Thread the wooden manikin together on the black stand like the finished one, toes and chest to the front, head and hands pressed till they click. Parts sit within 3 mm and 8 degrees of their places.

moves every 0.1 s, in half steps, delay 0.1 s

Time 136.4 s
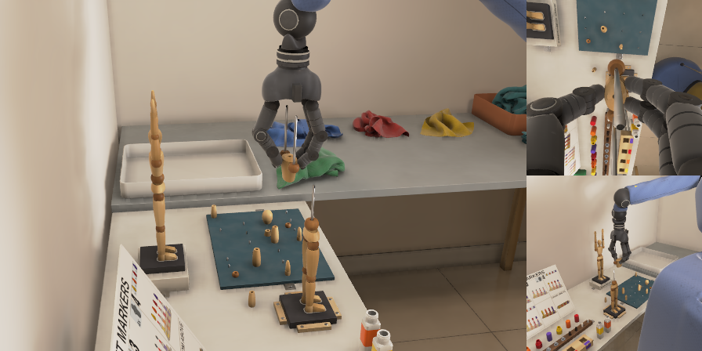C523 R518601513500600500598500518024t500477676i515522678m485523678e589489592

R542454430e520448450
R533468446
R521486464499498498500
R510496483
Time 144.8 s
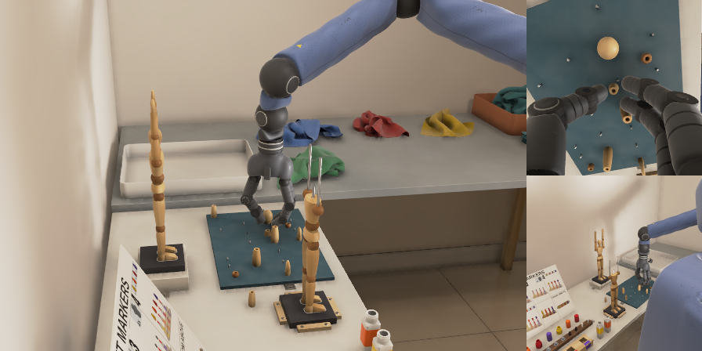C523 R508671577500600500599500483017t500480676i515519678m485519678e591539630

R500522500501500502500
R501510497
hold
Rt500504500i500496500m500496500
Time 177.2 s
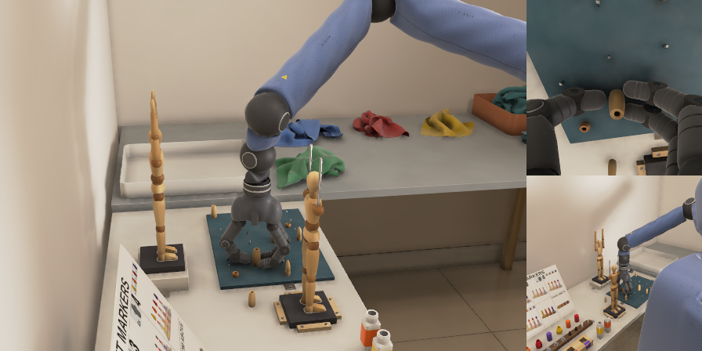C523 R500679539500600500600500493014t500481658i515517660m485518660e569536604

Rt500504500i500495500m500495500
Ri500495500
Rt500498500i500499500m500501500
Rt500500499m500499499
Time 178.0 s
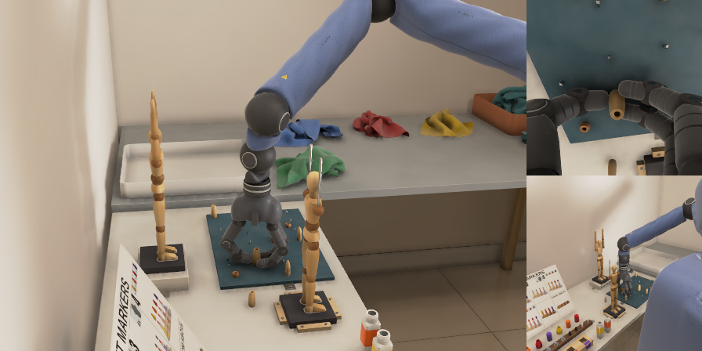C523 R500679539500600500600500492009t500483658i515514660m485515660e569536604

Ri500498500m500498500
hold
R502496499
R502488499m500498499
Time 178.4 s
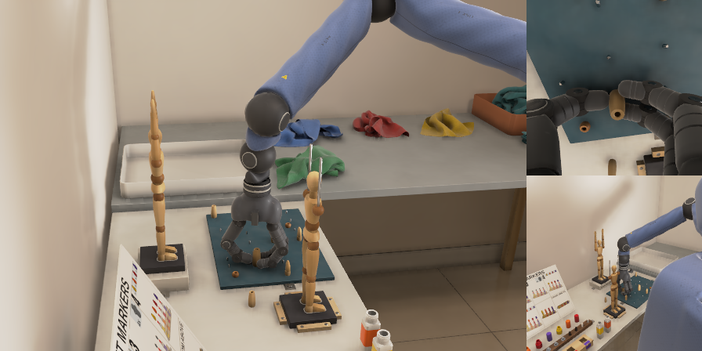C523 R500679540500600500600500493009t500483658i515514660m485515660e569536604

R502478499
R501462497e506480498
R501446497e511468498
R503424498e516458499
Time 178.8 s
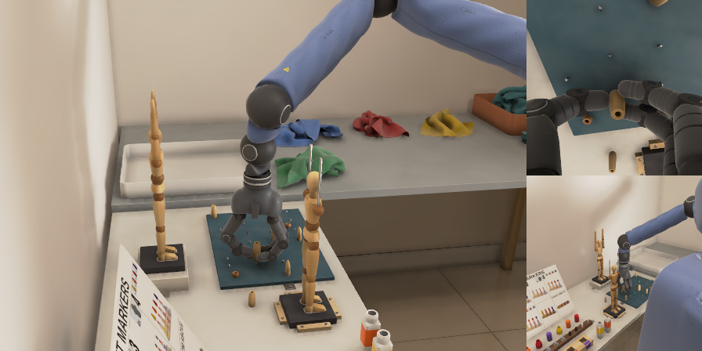C523 R500672539499600500600501492009t500483658i515514660m485515660e571531604

R503406498e523450501
R503396498i500498499m500497499e526444499
R502394499t500503499e527444496
R501388497e525444495
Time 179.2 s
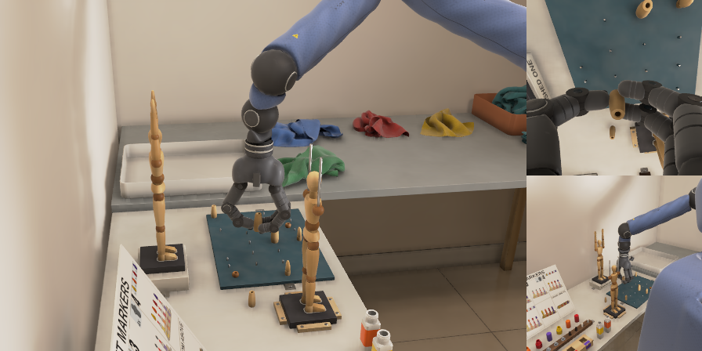C523 R500650540499600500600501492008t500483658i515513660m485514660e577518604

R503390493e526446492
R505392487e525446488
R510394483e523448484
R514394474502502499500e522446483
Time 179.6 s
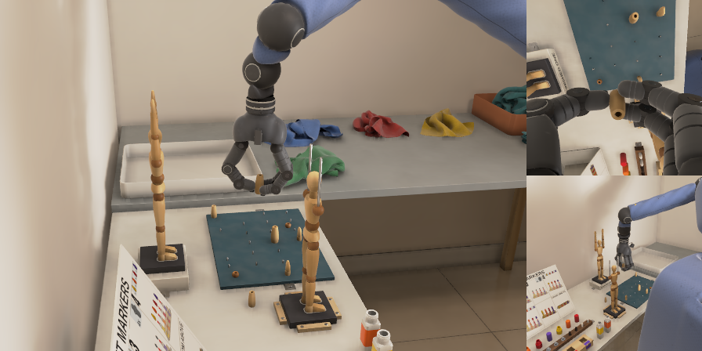C523 R501627538499600500600501492008t500484658i515513660m485514660e584505603

R520398465e521450478
R526404456e519452475
R529406446500502500500e518454473
R533416439500504500500e514458471
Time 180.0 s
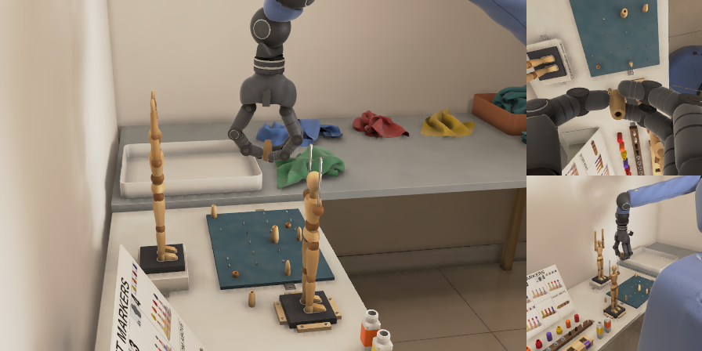C523 R506606529499600500600501491008t500484658i515513660m485514660e589493598

R538426431501504497500e512458465
R542438423501504497500e518444449
R546446418500504500500e520446450
R550456410500504500500e508464458
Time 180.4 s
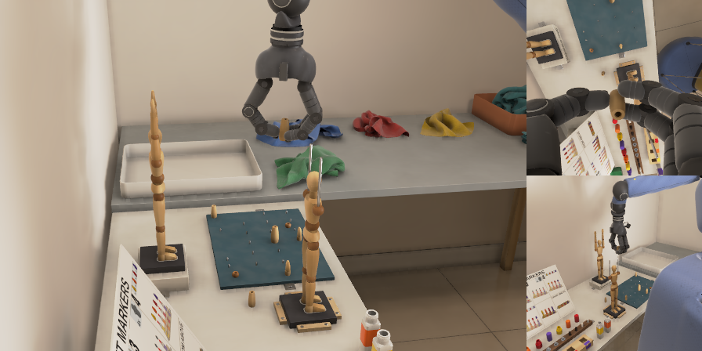C523 R515592513499600501599501488008t500484658i515513660m485514660e594482588

R550468410499504498500e495482465
R549486411499504498500e488492467
R544496419499504498500e483498471
R533506439e481504479
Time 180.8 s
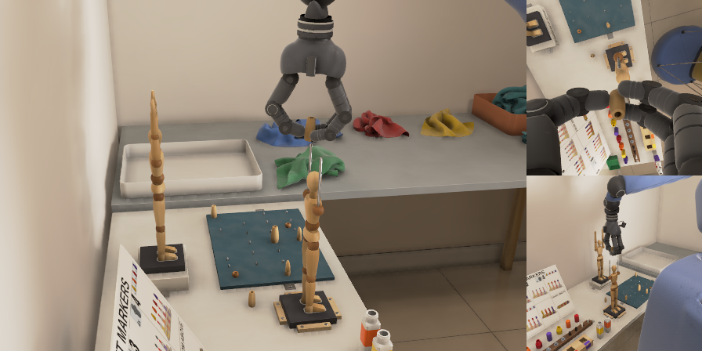C523 R525588495499600501599501485008t500484658i515513660m485514660e592478580

R521514459499502498500e483510490
R513512479
hold
hold
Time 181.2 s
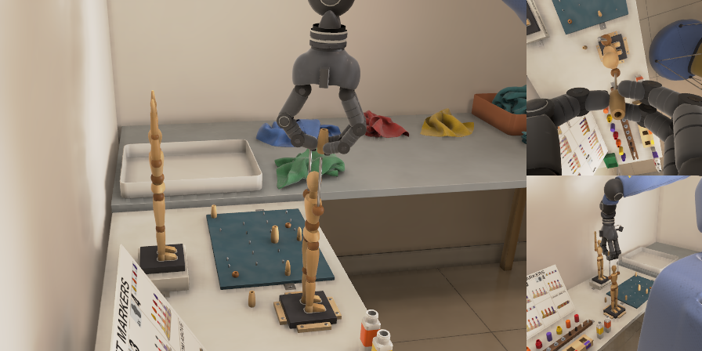C523 R528591489500600501599500484008t500484658i515513660m485514660e590479577

hold
R501500497501500497500
R499504498504500495500
R498508497505500494500
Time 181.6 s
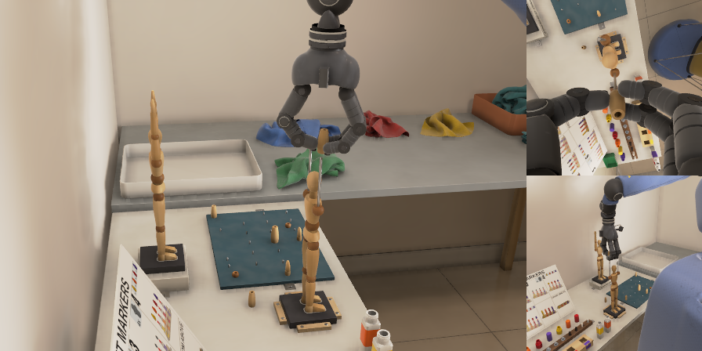C523 R528591490502600501599498484008t500484658i515513660m485514660e589479576

R499508496504500495500
R501510497503500498500
R503512501
R502516499
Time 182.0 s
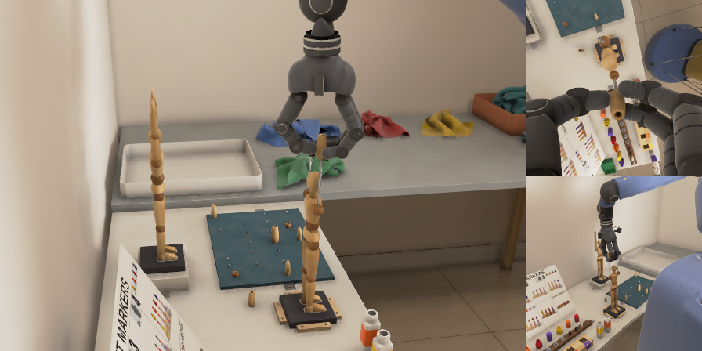C523 R528594490504600504599497484008t500484658i515513660m485514660e587480574

R501520497
R501534497
R502548496
R503556498
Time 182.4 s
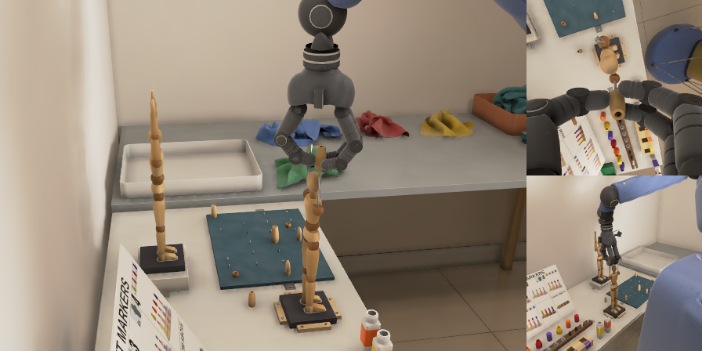C523 R528601490504600504599497484008t500484658i515513660m485514660e584484574

R502558499e475530505
R501554497e477528501
R502548496e478528503
R502536496
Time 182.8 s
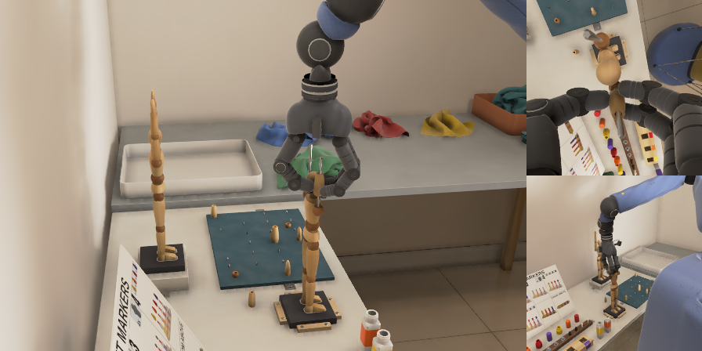C523 R528614490504600504599496484008t500484658i515513660m485514660e579490575

R503522498
R503510498
Rt500501500
Ri500499500m500499500
